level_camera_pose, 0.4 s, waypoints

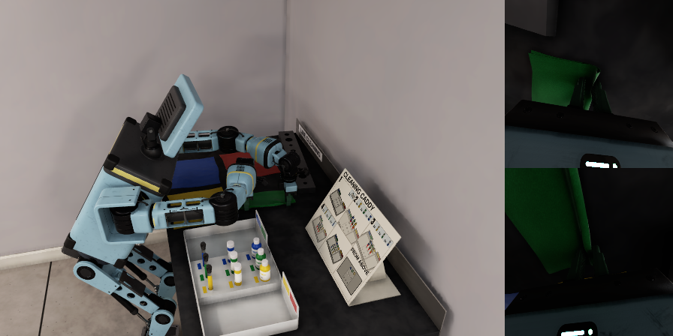R -49 1202 1634, 0 100 6, 16 6 -99, 15. L 132 1203 1664, -1 100 5, 16 5 -99, 15. Base. Camera 1216, -1 53 85, 100 2 0
R488801658500600506516506401015 L533801666499600505516505401015 B500500500

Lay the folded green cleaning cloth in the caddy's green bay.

R487801660499600505516505401008 L533801668499600505516505401008
